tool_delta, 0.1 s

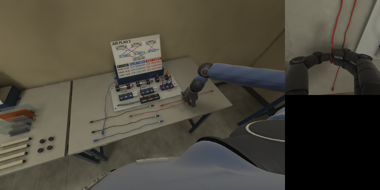R 364 802 532, 10 98 18, -37 -13 92, 3, tips 0 -15 159, 15 9 159, -15 12 161. Base. Head -16 53. Camera 829, 0 80 60, 100 1 0

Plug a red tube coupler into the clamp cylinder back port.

R514523455497504503497t500514491i500490494m500487493 E500500
